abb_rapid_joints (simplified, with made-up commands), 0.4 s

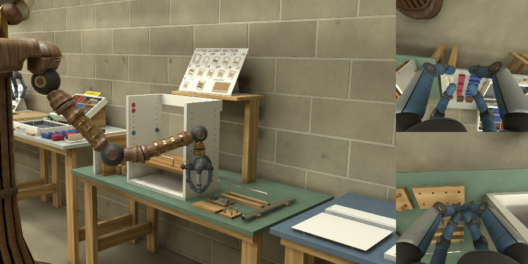R joints 60 37 -18 73 17 -106 -76, 569 -761 82, 9 4 -100, 80 59 9, 5, tips 0 -12 179, 13 0 178, 0 12 179, -12 0 179. L joints 104 83 -65 130 96 -102 -21, 424 550 459, 20 -1 -98, -69 71 -14, 50, tips 0 35 179, 35 0 179, 0 -35 179, -35 0 179. Torso joints 346. Base. Camera -1185 -2014 726, 80 58 -16, 59 -81 2
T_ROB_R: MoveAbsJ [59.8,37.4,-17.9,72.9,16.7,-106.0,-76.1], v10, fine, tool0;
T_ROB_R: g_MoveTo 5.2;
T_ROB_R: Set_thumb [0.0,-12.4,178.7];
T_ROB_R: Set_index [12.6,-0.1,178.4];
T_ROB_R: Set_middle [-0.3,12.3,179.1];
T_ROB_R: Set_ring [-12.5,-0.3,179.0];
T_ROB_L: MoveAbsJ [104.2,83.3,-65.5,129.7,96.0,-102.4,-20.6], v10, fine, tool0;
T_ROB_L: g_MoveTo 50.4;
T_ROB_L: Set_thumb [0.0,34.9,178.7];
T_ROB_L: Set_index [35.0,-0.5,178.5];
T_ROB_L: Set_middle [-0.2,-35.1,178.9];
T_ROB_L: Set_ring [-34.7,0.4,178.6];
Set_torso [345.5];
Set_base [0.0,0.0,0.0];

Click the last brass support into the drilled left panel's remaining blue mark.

T_ROB_R: MoveAbsJ [66.9,24.5,-8.3,90.8,34.2,-107.1,-75.9], v200, fine, tool0;
T_ROB_R: g_MoveTo 0.0;
T_ROB_R: Set_thumb [0.0,11.6,162.7];
T_ROB_R: Set_index [-19.4,-0.1,154.4];
T_ROB_R: Set_middle [-0.3,-22.7,154.1];
T_ROB_R: Set_ring [21.6,-0.3,153.9];
T_ROB_L: MoveAbsJ [104.1,83.3,-65.6,129.6,95.9,-102.4,-20.7], v10, fine, tool0;
T_ROB_L: g_MoveTo 50.3;
T_ROB_L: Set_thumb [0.0,34.8,178.7];
T_ROB_L: Set_index [35.1,-0.4,178.5];
T_ROB_L: Set_middle [0.0,-35.1,178.2];
T_ROB_L: Set_ring [-34.2,0.3,178.7];
